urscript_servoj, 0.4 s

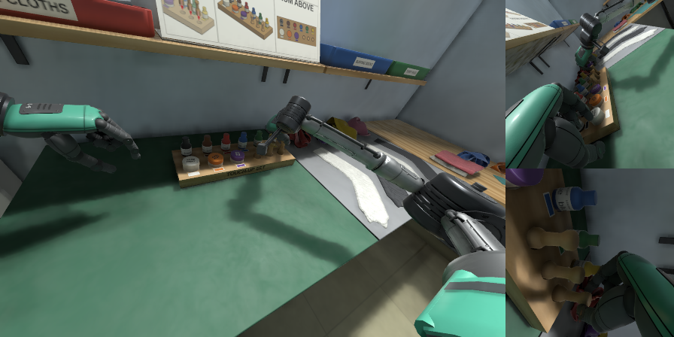R joints 86 67 -59 107 31 -81 11, 645 -418 827, 11 -70 -70, 99 16 -1, 8, tips 15 31 124, 16 62 125, 6 45 63, -10 42 56, -22 41 51. L joints 71 27 -26 96 92 -80 -38, 580 35 867, 5 -43 -90, -11 89 -43, 21, tips 15 -22 124, 15 -71 125, 6 -44 75, -10 -40 66, -22 -39 59. Torso joints 79. Base. Head -28 20. Camera 247 -44 1105, 64 -44 -63, -44 -88 17
servoj([1.5066, 1.1651, -1.0268, 1.8681, 0.5343, -1.4072, 0.1978]) # right
rq_move(234) # right
set_thumb([0.015, 0.031, 0.124]) # right
set_index([0.016, 0.062, 0.125]) # right
set_middle([0.006, 0.045, 0.063]) # right
set_ring([-0.010, 0.042, 0.056]) # right
set_little([-0.022, 0.041, 0.051]) # right
servoj([1.2311, 0.4708, -0.4457, 1.6756, 1.6099, -1.3982, -0.6625]) # left
rq_move(200) # left
set_thumb([0.015, -0.022, 0.124]) # left
set_index([0.015, -0.071, 0.125]) # left
set_middle([0.006, -0.044, 0.075]) # left
set_ring([-0.010, -0.040, 0.066]) # left
set_little([-0.022, -0.039, 0.059]) # left
set_torso([0.079])
set_base([0.000, 0.000, 0.0000])
set_head([-0.4896, 0.3500])

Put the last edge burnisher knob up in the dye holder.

servoj([1.4956, 1.1647, -1.0306, 1.8668, 0.5261, -1.3987, 0.2065]) # right
rq_move(255) # right
set_thumb([0.016, 0.041, 0.121]) # right
set_index([0.018, 0.052, 0.122]) # right
set_ring([-0.011, 0.042, 0.056]) # right
set_little([-0.021, 0.041, 0.051]) # right
servoj([1.2316, 0.4702, -0.4462, 1.6743, 1.6097, -1.3982, -0.6629]) # left
set_thumb([0.015, -0.023, 0.124]) # left
set_base([0.000, 0.000, -0.0003])
set_head([-0.4885, 0.3502])
